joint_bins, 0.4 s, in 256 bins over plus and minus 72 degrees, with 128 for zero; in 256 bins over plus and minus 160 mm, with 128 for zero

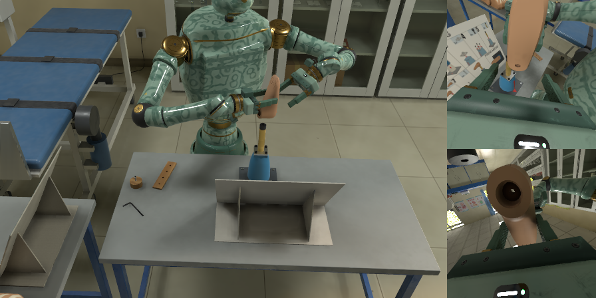R joints 65 42 -55 113 140 -40 -45, 459 2 1108, 2 100 -2, -100 2 1, 57. L joints 78 51 -58 115 134 -68 -17, 450 71 1083, 0 -86 -50, -100 0 0, 92. Torso joints 283. Base. Camera 1544 -666 1868, -71 32 -62, 40 92 1

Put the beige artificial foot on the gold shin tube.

129 127 127 128 127 129 129 110 128 128 128 128 128 128 128 213 128 128 128 128
